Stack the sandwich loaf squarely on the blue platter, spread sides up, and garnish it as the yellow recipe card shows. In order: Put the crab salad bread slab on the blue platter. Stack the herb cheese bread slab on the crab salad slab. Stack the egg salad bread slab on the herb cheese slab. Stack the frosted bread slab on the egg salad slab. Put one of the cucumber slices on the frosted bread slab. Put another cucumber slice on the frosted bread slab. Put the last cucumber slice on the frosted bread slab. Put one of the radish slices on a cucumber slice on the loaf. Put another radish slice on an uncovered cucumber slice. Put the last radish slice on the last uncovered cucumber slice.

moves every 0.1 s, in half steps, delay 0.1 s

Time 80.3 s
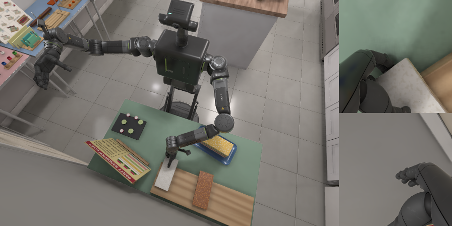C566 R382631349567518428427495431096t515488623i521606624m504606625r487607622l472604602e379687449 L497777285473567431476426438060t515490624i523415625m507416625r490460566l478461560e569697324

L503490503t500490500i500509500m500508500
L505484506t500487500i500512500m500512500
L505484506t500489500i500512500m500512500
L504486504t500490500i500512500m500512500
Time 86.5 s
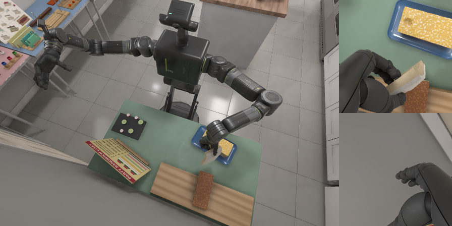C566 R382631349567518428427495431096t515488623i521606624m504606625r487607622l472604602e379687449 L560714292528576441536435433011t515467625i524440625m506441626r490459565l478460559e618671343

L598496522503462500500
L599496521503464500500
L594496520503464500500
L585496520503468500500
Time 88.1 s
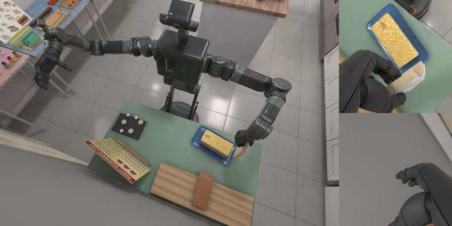C566 R382631349567518428427495431096t515488623i521606624m504606625r487607622l472604602e379687449 L601714302551579467567439457011t515467625i524440625m506441626r490459565l478460559e635678363

L497498500
hold
L499498501
hold
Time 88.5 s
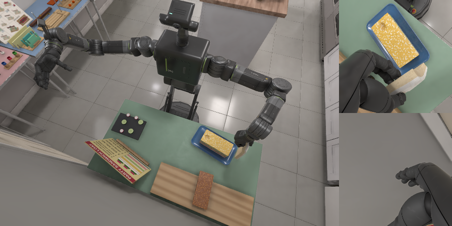C566 R382631349567518428427495431096t515488623i521606624m504606625r487607622l472604602e379687449 L600714302551579467567439457011t515467625i524440625m506441626r490459565l478460559e635678363

hold
hold
hold
hold
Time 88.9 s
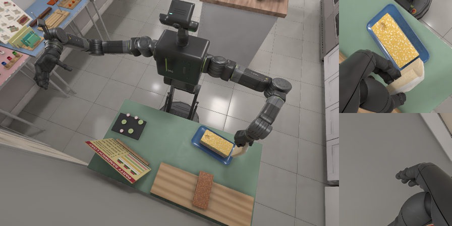C566 R382631349567518428427495431096t515488623i521606624m504606625r487607622l472604602e379687449 L600714302551579467567439457011t515467625i524440625m506441626r490459565l478460559e635678363

L500498500
hold
hold
hold
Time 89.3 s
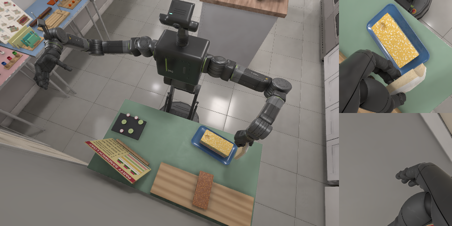C566 R382631349567518428427495431096t515488623i521606624m504606625r487607622l472604602e379687449 L600714302551579467567439457011t515467625i524440625m506441626r490459565l478460559e635678363

hold
hold
hold
hold
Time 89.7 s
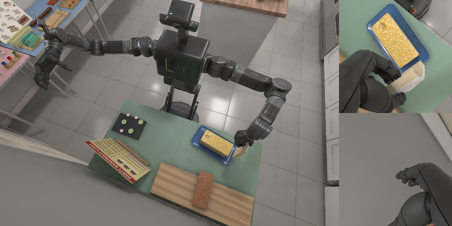C566 R382631349567518428427495431096t515488623i521606624m504606625r487607622l472604602e379687449 L600714302551579467567439457011t515467625i524440625m506441626r490459565l478460559e635678363

hold
hold
hold
hold
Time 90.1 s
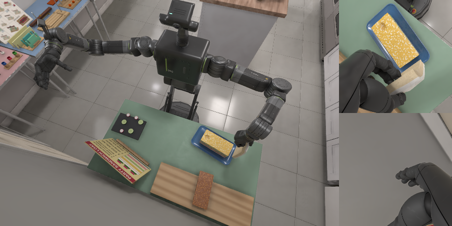C566 R382631349567518428427495431096t515488623i521606624m504606625r487607622l472604602e379687449 L600714302551579467567439457011t515467625i524440625m506441626r490459565l478460559e635678363

hold
hold
hold
hold
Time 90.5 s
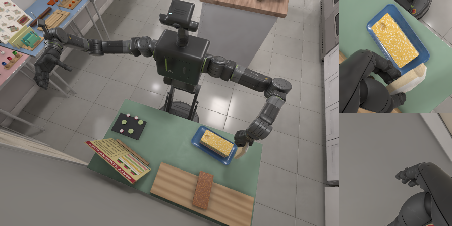C566 R382631349567518428427495431096t515488623i521606624m504606625r487607622l472604602e379687449 L600714302551579467567439457011t515467625i524440625m506441626r490459565l478460559e635678363

L500516503
L500534506
L488536514
L473526521
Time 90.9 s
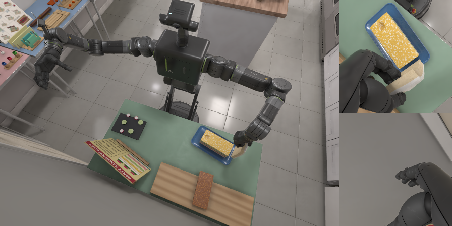C566 R382631349567518428427495431096t515488623i521606624m504606625r487607622l472604602e378687449 L600719303552579467566439457011t515467625i524440625m506441626r490459565l478460559e636679364

L460516528
L450514534499500499500
L440516538497500497500
L434524541497500494500
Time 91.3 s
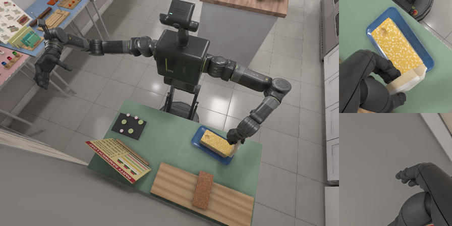C566 R382631349567518428427495431096t515488623i521606624m504606625r487607622l472604602e379687449 L591723309552578466566438458011t515467625i524440625m506441626r490459565l478460559e635679362

L433534542496498493500e483492475
L436540542495498491500e480490469
L439544539493500493500e472492463
L443550538495500491500
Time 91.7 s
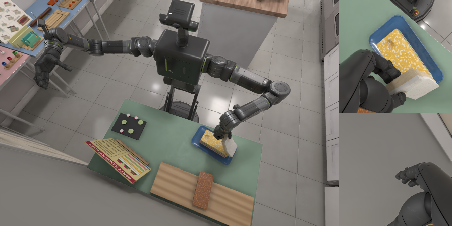C566 R382631350567518428427495431096t515488623i521606624m504606625r487607622l472604602e378687449 L577731318557573464562432461011t515467625i524440625m506441626r490459565l478460559e630678355

L446556535492500488500
L450562531491500487500
L456564529491500487500
L463562525491500487500
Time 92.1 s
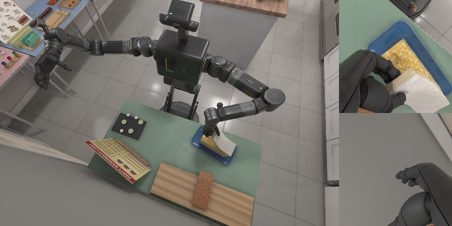C566 R382631350567518428427495431096t515488623i521606624m504606625r487607622l472604602e378687449 L565744325564565459555424465011t515467625i524440625m506441626r490459565l478460559e619680343

L472558520492500488500
L479552516492500488500
L485544511493500490500
L488536508493500493500
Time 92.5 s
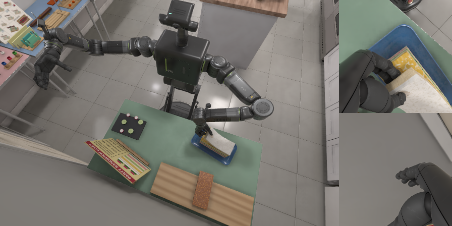C566 R382631349567518428427495431096t515488623i521606624m504606625r487607622l472604602e378687449 L559756329570556456547417470011t515467625i524440625m506442626r490459565l478460559e607685335

L494518505e479508489
Le493494495
hold
hold
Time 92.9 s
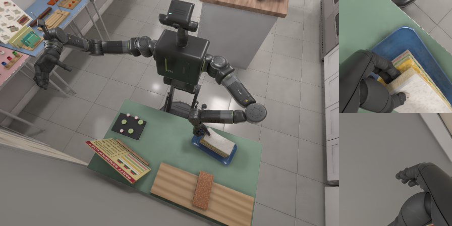C566 R382631349567518428427495431096t515488623i521606624m504606625r487607622l472604602e378687448 L558759329572553455545415472011t515467625i524440625m506442626r490459565l478460559e604686333

hold
hold
L503500500
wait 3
Lt500501500m501500500r500500501
Lt500504500i500496501m501495500
Lt500508500i500491501m500490500
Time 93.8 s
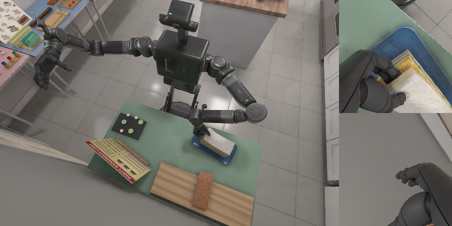C566 R382631349567518428427495431096t515488623i521606624m504606625r487607622l472604602e379687448 L558759329571553455545415472012t515468625i524440625m506441626r490459565l478460559e605686333

Lt500508500i500490500m500489500
Li499492499m500492499
Lt500503500i499495499m500495499
Li500498500
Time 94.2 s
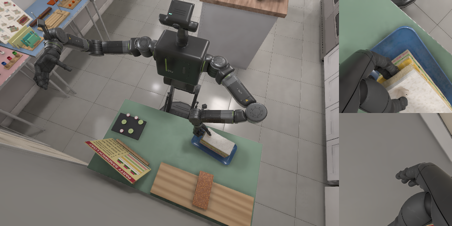C566 R382631349567518428427495431096t515488623i521606624m504606625r487607622l472604602e378687448 L558759329571553455545415472033t515476625i523428625m507428625r490459565l478460559e605686333

Li500501500
hold
L501498501m500501500
L498496504i500501500m500502500
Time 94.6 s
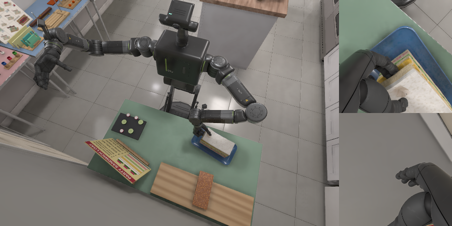C566 R382631349567518428427495431096t515488623i521606624m504606625r487607622l472604602e378687448 L558759329571553455545415472034t515477625i524429625m506427625r490459565l478460559e605686333

L496496504i500501500
L493496507
L488496511
L481492515
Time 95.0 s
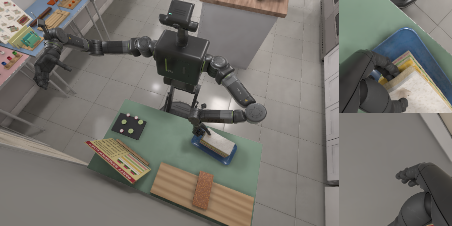C566 R382631349567518428427495431096t515488623i521606624m504606625r487607622l472604602e378687448 L557759330571553455545415472033t515477625i524429625m506429625r490459565l478460559e603686332

L475490517
L477486516501500501500
L482480513505500506500
L491466508508500512500
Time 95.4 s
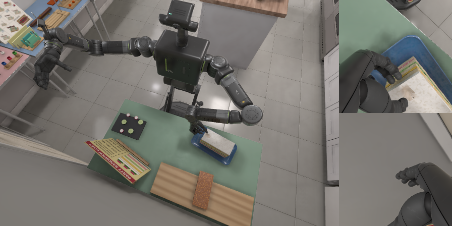C566 R382631349567518428427495431096t515488623i521606624m504606625r487607622l472604602e378687448 L551756333571554455546416471032t515477625i524430625m506429625r490459565l478460559e599685330

L500448503510500518500
L507444499510500518500
L509456498508500512500
L504474499505500506500
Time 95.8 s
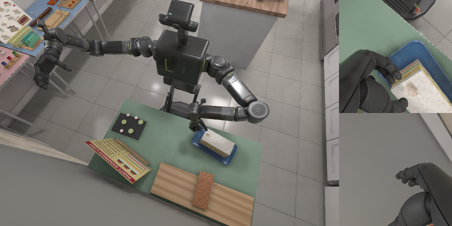C566 R382631350567518428427495431096t515488623i521606624m504606625r487607622l472604602e378687448 L551747334564565459555424466032t515477625i524430625m506429625r490459565l478460559e607681335

L501488499
hold
hold
hold
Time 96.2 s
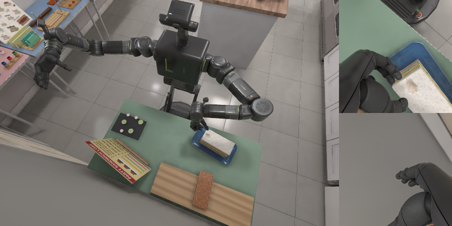C566 R382631349567518428427495431096t515488623i521606624m504606625r487607622l472604602e379687448 L551745334563567460556426464032t515477625i524430625m506429625r490459565l478460559e608680335

Lt500501500i500498501m500501500
Lt500508501i499490502m499509496
Lt500521502i496478502m499521479
Lt500530499i494474499m500526459
Lt500526497i494476496m500517460
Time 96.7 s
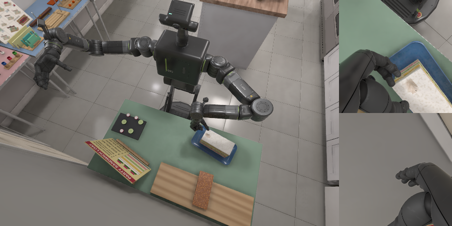C566 R382631350567518428427495431096t515488623i521606624m504606625r487607622l472604602e378687448 L551745334563567460556425464047t515491627i521413628m506446611r490459565l478460559e608680335

Lm500505475
Lt500507498i497494498m501500489
hold
hold
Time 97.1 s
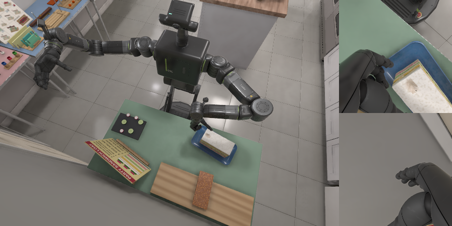C566 R382631350567518428427495431096t515488623i521606624m504606625r487607622l472604602e378687448 L551745334563567460556425464071t515512623i516394624m506457576r490459565l478460559e608680335

L491486502501502504500t500491501i500505501m500500499
L476474503502506509500t500485502i500510502
L447478507503514516500t500485501i500512501e474484486
L420488510503520521500t500488500i500513500
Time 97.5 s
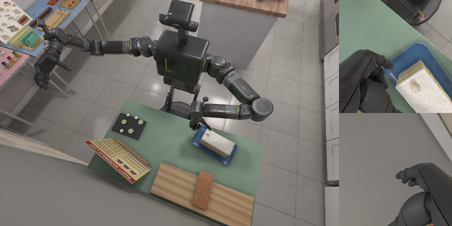C566 R382631349567518428427495431096t515488623i521606624m504606625r487607622l472604602e379687449 L547742334559570459558428462056t515501625i515402625m506457575r490459565l478460559e605678334

L405494511504524526500t500490500i500511500
L400498509506524527500i500512500
L399498510507526529500t500494500i500505500
L402498511507526529500i500505500e451510482
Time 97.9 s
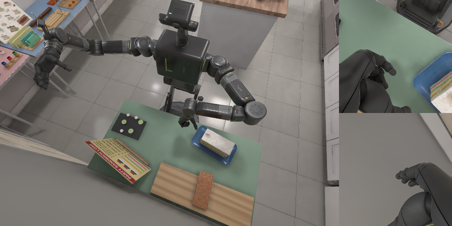C566 R382631350567517428427495431096t515488623i521606624m504606625r487607622l472604602e379687449 L525741336537580453563441449037t515489625i515418625m506457575r490459565l478460559e594680328

L402496511506526530500i500503500e453508483
L402496511506526530500t500497500
L402498511506526530500t500495499i500506499m500500499
L400498509506526530500t500499500i500501500m500499500
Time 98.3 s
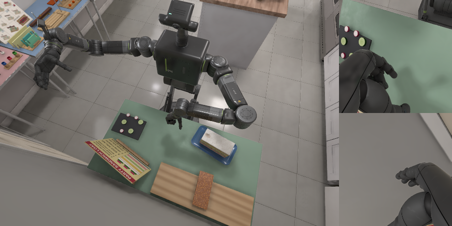C566 R382632349567518428427495431096t515488623i521606624m504606625r487607622l472604602e378687448 L501741338509588453562458434031t515485625i515421625m506457574r490459565l478460559e583683325

L400498509504526529500
L400500509504526529500
L403502509507524529500e451528496
L403506509507526529500m500501500
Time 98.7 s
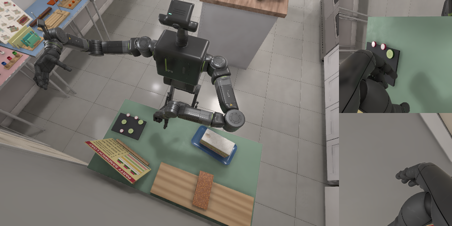C566 R382632349567518428427495431096t515488623i521606624m504606625r487607622l472604602e378687448 L478741340482588457555473421031t515485625i515422625m506456574r490459565l478460559e571689323

L405518508504526529500
L405534508504524529500
L413550505504522526500
L420564507506522524500
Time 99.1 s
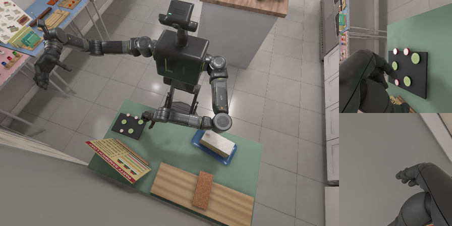C566 R382632349567518428427495431096t515488623i521606624m504606625r487607622l472604602e378687448 L455746342458584466544486411031t515485625i515422625m506457574r490459565l478460559e559701325

L426574508504520523500
L430580506503518521500
L432580505503516521500
L437576505503516519500
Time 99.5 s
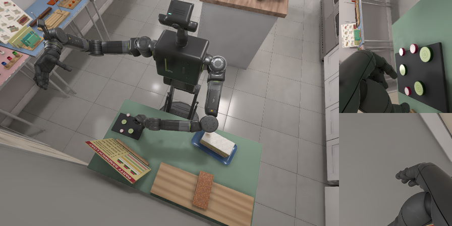C566 R382632349567518428427495431096t515488623i521606624m504606625r487607622l472604602e378687448 L436764343439576478531497405031t515485625i515422625m506457574r490459565l478460559e547717333

L452562506502514514500
L467542505499510511500
L486518502
L499504501500500503500
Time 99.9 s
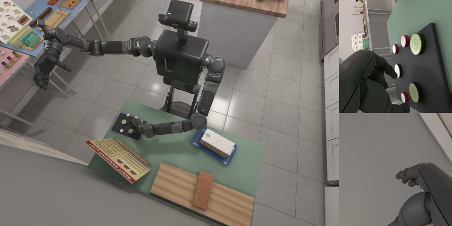C566 R381632349567518428427495431096t515488623i521606624m504606625r487607622l472604602e378687448 L427774345431571483523500403031t515485625i515422625m506457574r490459565l478460559e539726340

hold
hold
L503498500
hold
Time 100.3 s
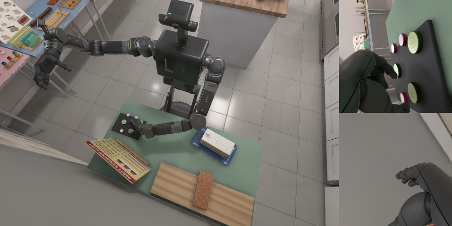C566 R382631349567518428427495431096t515488623i521606624m504606625r487607622l472604602e378687448 L427774344431570483524500403031t515485625i515422625m506457574r490459565l478460559e539726340

L499502499
L492512494
L488518489
L488522489
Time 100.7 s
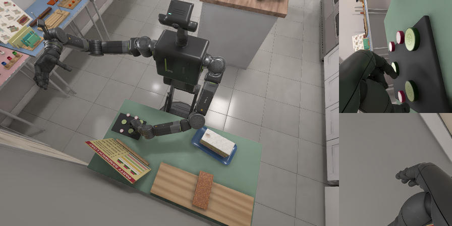C566 R382631349567518428427495431096t515488623i521606624m504606625r487607622l472604602e378687448 L425777343431570483524500403031t515485625i515422625m506457574r490459565l478460559e536727342

L493520495
L499518499
L501510499e491496502
hold
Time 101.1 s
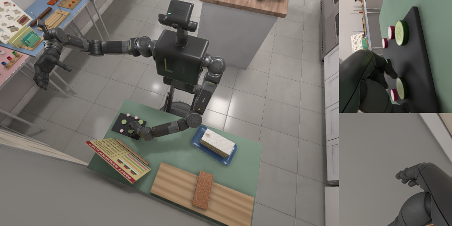C566 R382631349567518428427495431096t515488623i521606624m504606625r487607622l472604602e378687448 L424781342431570483524500403031t515485625i515422625m506457574r490459565l478460559e533727344

L503498500
hold
Lt500494500i500505500
Lt500490500
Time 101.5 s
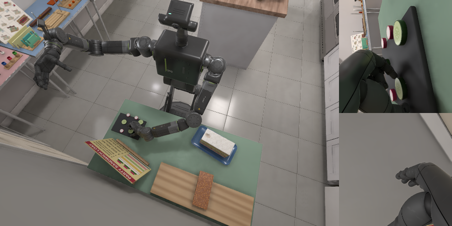C566 R382631349567518428427495431096t515488623i521606624m504606625r487607622l472604602e378687448 L424781342431570483524500403029t515484625i515423625m506457574r490459565l478460559e533727343

Lt500495500i500505500
Lt500496500i500505500
Lt500499500i500503500
Lt500497499m500500499
Li500503499r500500499
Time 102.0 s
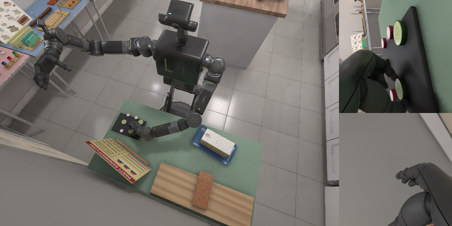C566 R382631349567518428427495431096t515488623i521606624m504606625r487607622l472604602e379687449 L424781342431570483524500403021t515478624i515427626m506457574r490459565l478460559e533727343

Lm500500498l501500499
hold
Lr500500499
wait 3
Li500502500
Lt501500500i500500501
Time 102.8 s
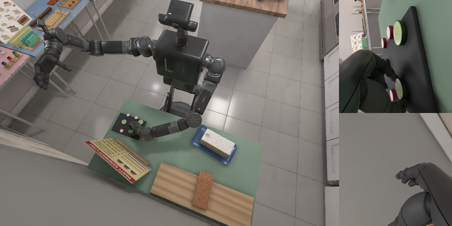C566 R382631349567518428427495431096t515488623i521606624m504606625r487607622l472604602e378687448 L424781342431570483524500403021t514478624i515428625m506457572r490459564l479460558e533727343

Lt501503500i500497500m500500501r500500501l500500501
Lt500506500i500495500m500499502r500500502
Lt500506500i500495499
Lt500504500i500497500m500500501
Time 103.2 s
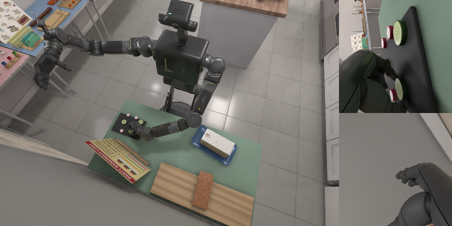C566 R382631349567518428427495431096t515488623i521606624m504606625r487607622l472604602e378687448 L424781342431570483524500403027t515482624i515424626m506456574r490460565l479460559e533727343

hold
Ll500501501
hold
L501500501
Lt500497500i500503500
Lt500495500i500505500e494492497
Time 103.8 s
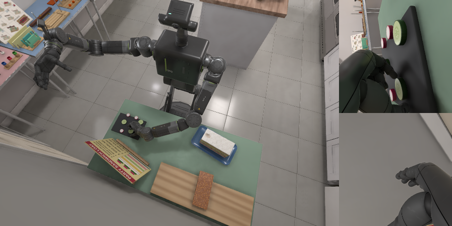C566 R382631349567518428427495431096t515488623i521606624m504606625r487607622l472604602e378687448 L424782342431570483524500403030t515485624i515422625m506457574r490460566l479461560e533727344

Li500505500
L503500500t500496500i500505500
Lt501496500i501506500
hold
Lt501496500
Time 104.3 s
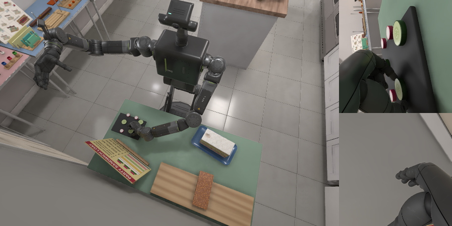C566 R382631349567518428427495431096t515488623i521606624m504606625r487607622l472604602e378687449 L424782342431570483524500403022t514479624i515427626m506457574r490460566l479461560e533726343

Lt501496500
Lt501499500l500500499
Lt501499500m500500499r500500499
Li501505499l500499498
Lm500500498r500500498
hold
Li500504500
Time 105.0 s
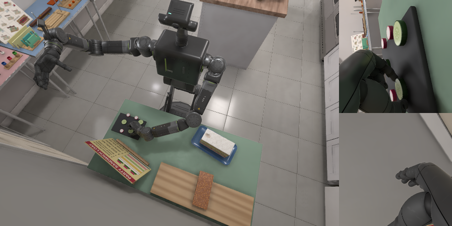C566 R382631349567518428427495431096t515488623i521606624m504606625r487607622l472604602e378687449 L424782342431570483524500403021t514479624i515429625m506457572r490460564l478460558e533726343

hold
hold
Lt501498499
L504498499
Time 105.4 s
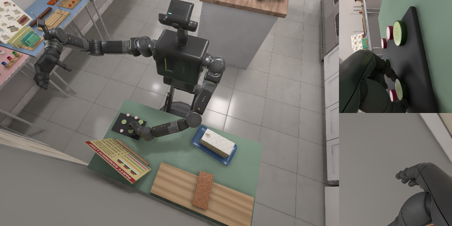C566 R382631349567518428427495431096t515488623i521606624m504606625r487607622l472604602e379687449 L424782342431570483524500403021t514479624i515429626m506457572r490460564l478460558e533726343

L507482499t501497500
L517464498500496500500i501504499
L543452491500490500500
L571450490500484500500
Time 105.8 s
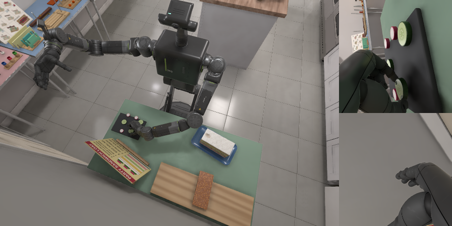C566 R381632349567517428427495431096t515488623i521606624m504606625r487607622l472604602e379687449 L426777341432571482526500403021t515479625i515430626m506457572r490460564l478460558e540724338

L589444485500480500500
L593442486500478500500
L596440487500476500500
L595444489501478501500
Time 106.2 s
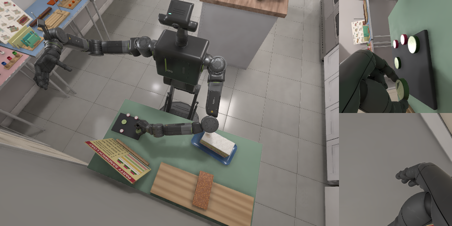C566 R382631349567518428427495431096t515488623i521606624m504606625r487607622l472604602e379687449 L446765337435570470541499409020t515479625i515430625m506457572r490460564l478460558e563713329

L597452488501478501500
L601458484501476499500
L606466483501474499500
L609476483500472500500
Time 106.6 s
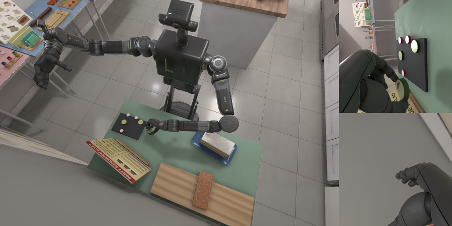C566 R382631349567517428427495431096t515488623i521606624m504606625r487607622l472604602e379687449 L470755333443570458558500419020t515479625i515430625m506457572r490460564l478460558e586704329

L609488483500472500500
L607496481501474499500
L606498480500474500500
L607498481500474500500e597482560
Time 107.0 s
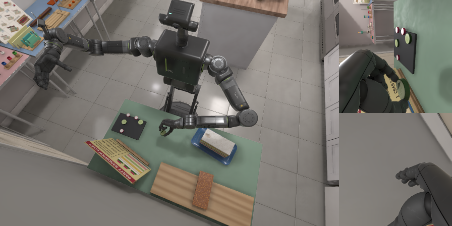C566 R382631349567518428427495431096t515488623i521606624m504606625r487607622l472604602e379687449 L491753330451571449572500431020t515479625i515430625m506457572r490460564l478460558e609703339

L609500480500474500500e590472564
L607500479500472500500e583468568
L609500480500472500500
L607500481500474500500
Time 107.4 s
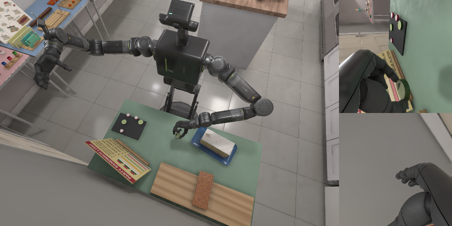C566 R382631350567518428427495431096t515488623i521606624m504606625r487607622l472604602e378687449 L514753325462570440585500447020t515479625i515430625m506457572r490460564l478460558e628696354

L607500479500474500500
L604498478500474500500
L607500479501472499500
L606500480501472499500
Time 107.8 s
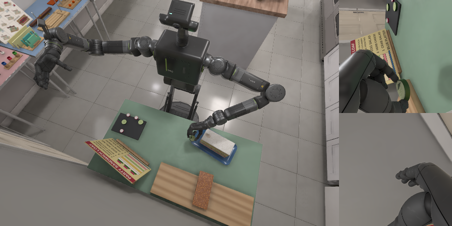C566 R382631350567518428427495431096t515488623i521606624m504606625r487607622l472604602e379687449 L538753321475570434594500465020t515479625i515430625m506457572r490460564l478460558e639685371

L606500477500472500500
L607500476500474500500
L609500477500474500500
L606500477500472500500
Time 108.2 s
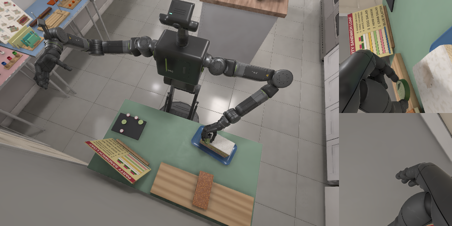C566 R382631350567518428427495431096t515488623i521606624m504606625r487607622l472604602e379687449 L562754316489571430599501484020t515479625i515430625m506457572r490460564l478460558e643674383

L605498476500472500500
L603500477500474500500
L579514483500480497500
L549524488499488499500
